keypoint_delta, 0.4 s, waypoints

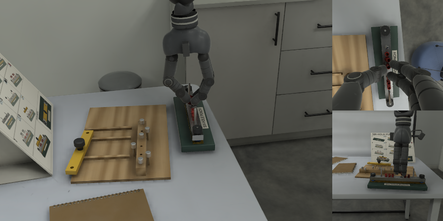R 46 476 942, 7 100 0, 100 -7 -6, 1, tips 0 -12 177, 15 13 179, -15 9 177. Camera 553, -2 48 88, 100 3 0

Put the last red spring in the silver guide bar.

R499505497503500503494501503t500503499i500496498m500500500
